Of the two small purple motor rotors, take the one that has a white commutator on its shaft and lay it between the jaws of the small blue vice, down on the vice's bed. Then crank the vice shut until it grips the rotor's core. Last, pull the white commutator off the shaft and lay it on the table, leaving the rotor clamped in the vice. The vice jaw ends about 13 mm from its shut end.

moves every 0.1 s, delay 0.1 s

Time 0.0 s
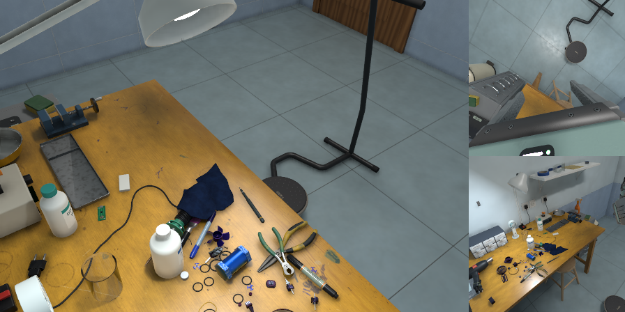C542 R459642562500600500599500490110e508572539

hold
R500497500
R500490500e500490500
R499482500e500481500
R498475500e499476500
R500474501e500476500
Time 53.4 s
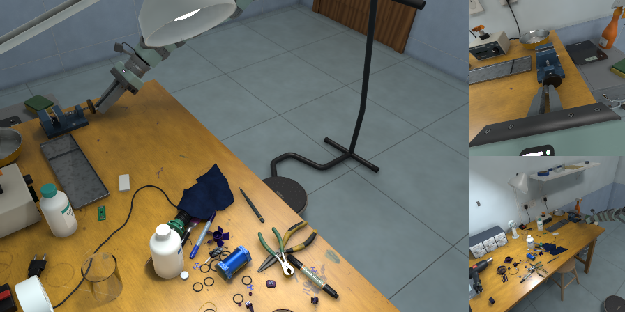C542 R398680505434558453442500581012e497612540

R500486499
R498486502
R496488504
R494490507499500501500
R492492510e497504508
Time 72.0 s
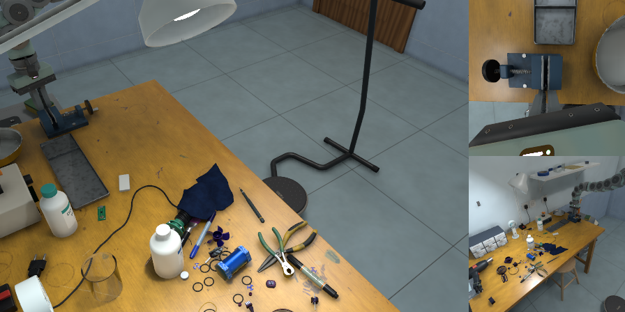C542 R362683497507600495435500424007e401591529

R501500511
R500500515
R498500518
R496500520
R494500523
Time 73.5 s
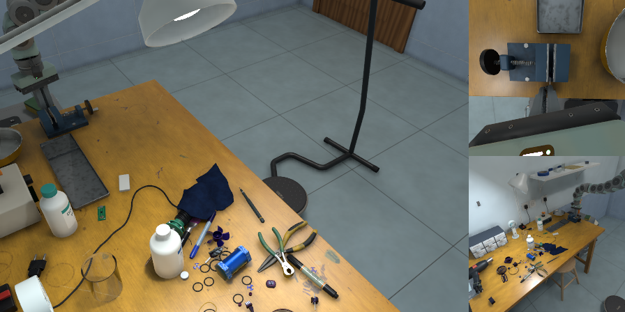C542 R362686502503600498435500424006e405595530

hold
hold
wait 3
R501501501
hold
hold
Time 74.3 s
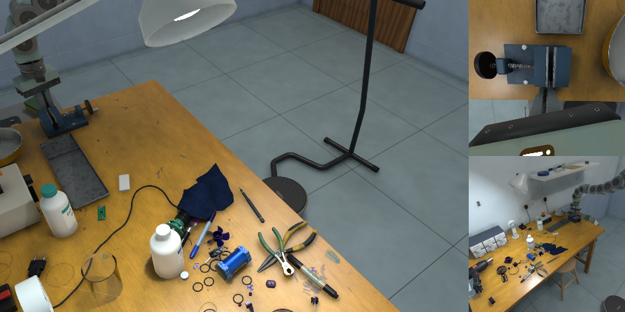C542 R361687501500600499435499424006e407596529

R501501501500500500523
hold
hold
hold
hold
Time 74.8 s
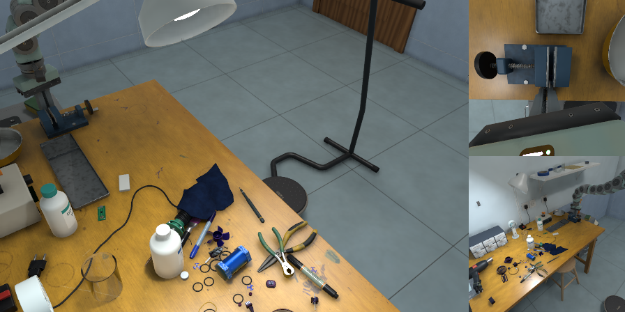C542 R362687502500600499435499424011e407596529

hold
hold
hold
R500494500
R500483500
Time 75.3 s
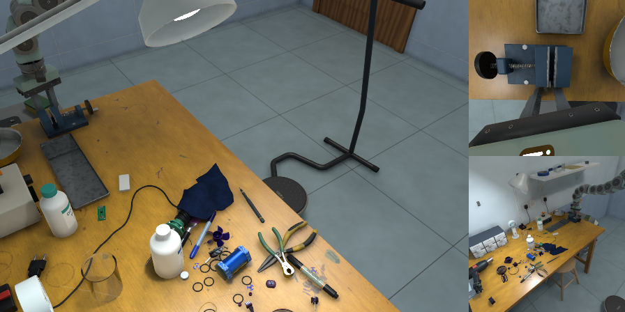C542 R362687502500600499435500424029e407596529

R499471499500500501500
R500461499500500503500
R501462499500500507500
R504472499500500513500
R506482500501500517500
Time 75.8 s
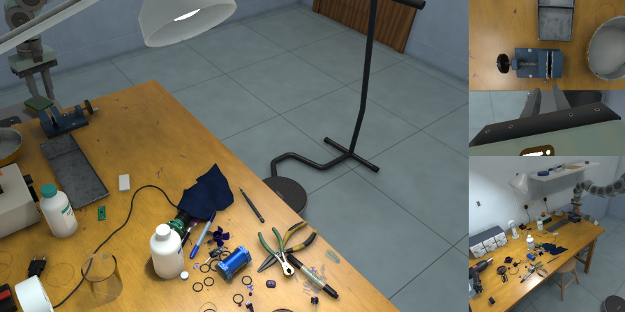C542 R362671502492600498435494424029e416595526

R507485500501500519500e556514494
R505485501500500519500e554513498
R505485500500500520500
R504485500500500520500
R505485499500500520500
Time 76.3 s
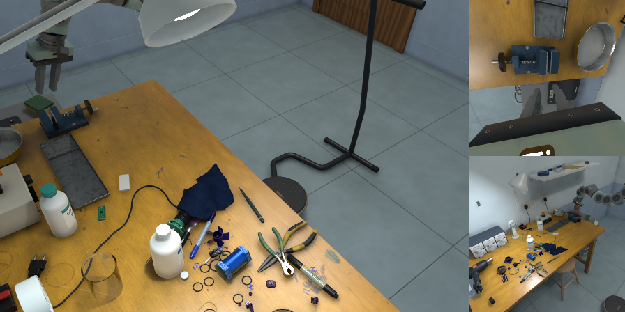C542 R365661502457590497442470424029e447603525

R504485500500500520500
R505485499500500520500
R504486499500500517500
R503490499499500513500
R500493498499500509500
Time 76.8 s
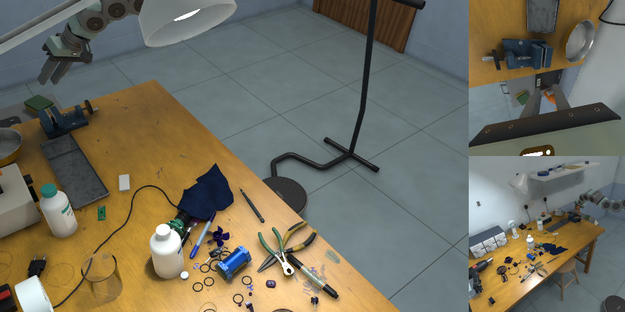C542 R368655502433575497452455425029e464608530

hold
hold
R500500500
hold
hold
